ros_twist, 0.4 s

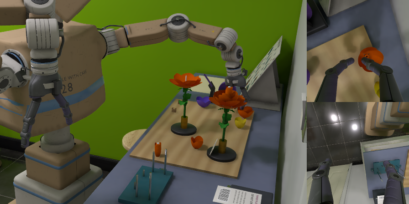R 332 -363 236, 0 0 -100, 0 100 0, 126, tips 0 -74 146, 0 74 147. L 533 531 51, 19 14 -97, 97 -21 15, 17, tips 0 17 146, 0 -17 147. Base. Camera 963 -981 651, -45 81 -36, 87 50 4

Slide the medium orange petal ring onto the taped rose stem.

right_twist: {linear: {x: 0.000, y: 0.000, z: 0.000}, angular: {x: 0.00, y: 0.00, z: 0.00}}
right_gripper: {position: 0.126}
right_thumb: {thumb_x: 0.000, thumb_y: 0.000, thumb_z: 0.000}
right_index: {index_x: 0.000, index_y: 0.000, index_z: 0.000}
left_twist: {linear: {x: 0.001, y: -0.002, z: -0.002}, angular: {x: 0.00, y: 0.00, z: 0.00}}
left_gripper: {position: 0.015}
left_thumb: {thumb_x: 0.000, thumb_y: -0.008, thumb_z: 0.000}
left_index: {index_x: 0.000, index_y: 0.008, index_z: 0.000}
cmd_vel: {linear: {x: 0.000, y: 0.000}, angular: {z: 0.000}}
